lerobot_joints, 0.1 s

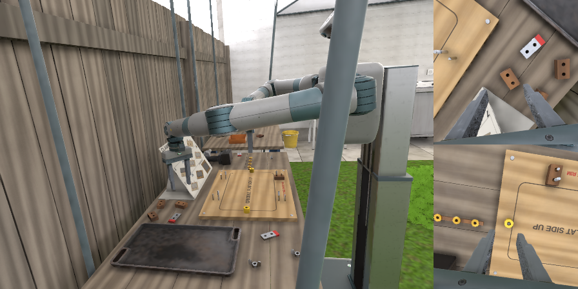R joints 86 61 -99 131 -100 82 -109, 448 -297 933, 0 0 -100, 0 100 0, 42. L joints 84 12 -99 59 90 -78 1, 749 80 890, 0 0 -100, 71 70 0, 68. Torso joints 751. Base. Camera 355 1131 1372, 19 -94 -27, -98 -18 -8
{"right_j1.pos": 86.0, "right_j2.pos": 61.4, "right_j3.pos": -98.5, "right_j4.pos": 131.4, "right_j5.pos": -99.8, "right_j6.pos": 82.1, "right_j7.pos": -109.3, "right_grip.pos": 33, "left_j1.pos": 84.3, "left_j2.pos": 12.3, "left_j3.pos": -98.8, "left_j4.pos": 58.6, "left_j5.pos": 90.3, "left_j6.pos": -78.2, "left_j7.pos": 1.2, "left_grip.pos": 53, "t1.pos": 751.1, "forward.pos": 0.0, "left.pos": 0.0, "turn_left.pos": 0.0}

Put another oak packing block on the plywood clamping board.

{"right_j1.pos": 86.0, "right_j2.pos": 61.6, "right_j3.pos": -98.5, "right_j4.pos": 131.6, "right_j5.pos": -99.8, "right_j6.pos": 82.0, "right_j7.pos": -109.4, "right_grip.pos": 33, "left_j1.pos": 84.4, "left_j2.pos": 12.3, "left_j3.pos": -98.9, "left_j4.pos": 58.9, "left_j5.pos": 90.2, "left_j6.pos": -78.3, "left_j7.pos": 1.5, "left_grip.pos": 53, "t1.pos": 751.1, "forward.pos": 36.9, "left.pos": 42.4, "turn_left.pos": 0.0}
